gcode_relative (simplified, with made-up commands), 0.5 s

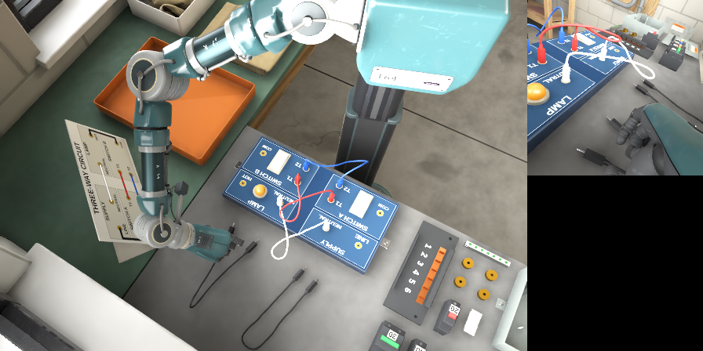R 329 -321 35, -33 7 -94, 14 99 2, 15, tips 17 25 107, 17 68 107, 6 44 74, -10 40 66, -21 39 59. Base. Camera 634 -103 1113, -41 -13 -90, -21 98 -5

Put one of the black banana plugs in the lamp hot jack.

G91 G1 X-9.9 Y3.1 Z-8.7 A-0.1 B0.5 C0.0 S12.0
M100 (thumb) 0.0 2.8 -0.4
M100 (index) -0.6 0.4 0.6
M100 (middle) 0.0 -0.1 1.6
M100 (ring) 0.0 -0.1 1.9
M100 (little) -0.2 0.1 1.0
